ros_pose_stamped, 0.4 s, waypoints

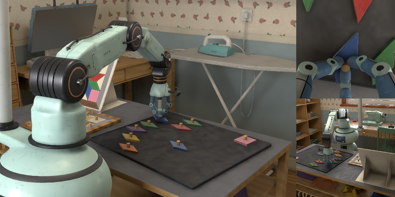R 644 199 821, 1 1 -100, -92 39 0, 9, tips 0 -13 146, 10 6 147, -11 6 146. Base. Camera -623 -858 1413, 71 63 -30, 66 -75 -2
pose: {position: {x: 0.6442, y: 0.1989, z: 0.8205}, orientation: {x: -0.550, y: 0.835, z: 0.002, w: 0.005}}
gripper: {position: 0.0087}
thumb: {thumb_x: 0.0000, thumb_y: -0.0127, thumb_z: 0.1464}
index: {index_x: 0.0105, index_y: 0.0061, index_z: 0.1465}
middle: {middle_x: -0.0108, middle_y: 0.0060, middle_z: 0.1464}
base: {forward: 0.0000, left: 0.0000, turn_left: 0.000}

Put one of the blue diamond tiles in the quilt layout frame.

pose: {position: {x: 0.6036, y: 0.2627, z: 0.8528}, orientation: {x: -0.470, y: 0.883, z: 0.003, w: 0.003}}
gripper: {position: 0.0000}
thumb: {thumb_x: 0.0000, thumb_y: -0.0071, thumb_z: 0.1439}
index: {index_x: 0.0025, index_y: 0.0021, index_z: 0.1425}
middle: {middle_x: -0.0032, middle_y: 0.0025, middle_z: 0.1429}
base: {forward: 0.0000, left: 0.0002, turn_left: 0.000}
